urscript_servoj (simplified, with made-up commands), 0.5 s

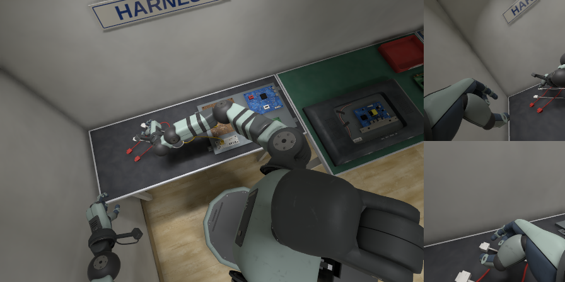R joints 56 31 103 78 23 81 7, 644 -231 61, 77 6 -64, 5 -100 -3, 21, tips 13 16 104, 13 62 105, 5 37 63, -8 34 56. L joints 116 58 63 121 19 10 -55, 522 97 294, 20 -46 -86, -81 41 -41, 21, tips 13 -16 104, 13 -63 105, 5 -37 62, -8 -34 55. Torso joints 764. Base. Camera 218 43 985, 11 -33 -94, -94 -35 1
right: servoj([0.9736, 0.5335, 1.7933, 1.3641, 0.3998, 1.4193, 0.1188])
right: rq_move(189)
right: set_thumb([0.013, 0.016, 0.104])
right: set_index([0.013, 0.062, 0.105])
right: set_middle([0.005, 0.037, 0.063])
right: set_ring([-0.008, 0.034, 0.056])
left: servoj([2.0274, 1.0187, 1.1007, 2.1063, 0.3246, 0.1827, -0.9626])
left: rq_move(188)
left: set_thumb([0.013, -0.016, 0.104])
left: set_index([0.013, -0.063, 0.105])
left: set_middle([0.005, -0.037, 0.062])
left: set_ring([-0.008, -0.034, 0.055])
set_torso([0.764])
set_base([0.000, 0.000, 0.0000])

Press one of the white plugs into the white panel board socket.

right: servoj([1.0143, 0.5141, 1.7253, 1.1997, 0.3543, 1.2709, 0.1068])
right: rq_move(180)
right: set_thumb([0.013, 0.014, 0.104])
right: set_index([0.013, 0.064, 0.105])
right: set_middle([0.006, 0.037, 0.063])
right: set_ring([-0.009, 0.034, 0.056])
left: rq_move(189)
left: set_middle([0.005, -0.037, 0.063])
left: set_ring([-0.008, -0.033, 0.056])
set_base([0.000, 0.000, 0.0002])
